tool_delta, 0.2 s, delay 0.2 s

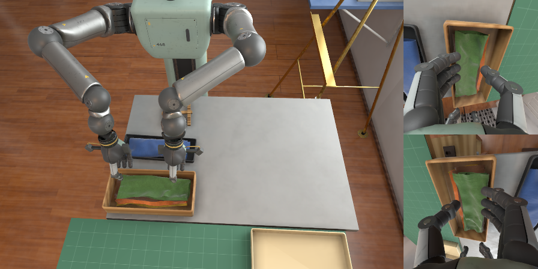R -323 966 475, 6 97 -23, 5 22 97, 37, tips 0 -28 145, 23 27 147, 0 27 146, -23 27 146. L -130 964 461, -8 97 -23, -6 -24 -97, 36, tips 0 27 145, 23 -26 147, 0 -26 147, -23 -26 147. Base. Camera 1870, -3 84 54, 100 4 0

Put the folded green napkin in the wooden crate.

R506504474504498500509t500494500i500505500m500506500r500506500 L509496473496498500509t500505500i500495500m500495500r500495500 B500500500
